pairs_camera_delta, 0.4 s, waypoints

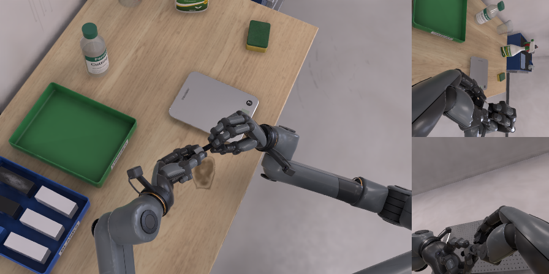R 24 17 1061, -88 35 -32, -2 -70 -71, 7, tips 17 37 123, 25 61 123, 6 60 123, -14 43 57. L -18 37 1047, 83 -47 29, 41 17 -89, 11, tips 16 -34 122, 25 -64 124, 6 -60 123, -13 -40 61. Camera 1223, 8 -44 -89

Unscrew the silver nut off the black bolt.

R: position x=-2 y=+0 z=+4 rotation rx=+40.7 ry=-22.9 rz=+14.4 grip=-7 thumb thumb_x=+3 thumb_y=+22 thumb_z=-9 index index_x=+0 index_y=-12 index_z=-5 middle middle_x=-1 middle_y=-8 middle_z=-4 ring ring_x=+0 ring_y=+0 ring_z=+0 | L: position x=+0 y=-2 z=+2 rotation rx=-38.2 ry=+21.6 rz=-13.1 grip=-11 thumb thumb_x=+5 thumb_y=-23 thumb_z=-9 index index_x=-1 index_y=+15 index_z=-5 middle middle_x=+0 middle_y=+8 middle_z=-3 ring ring_x=+0 ring_y=-1 ring_z=-4
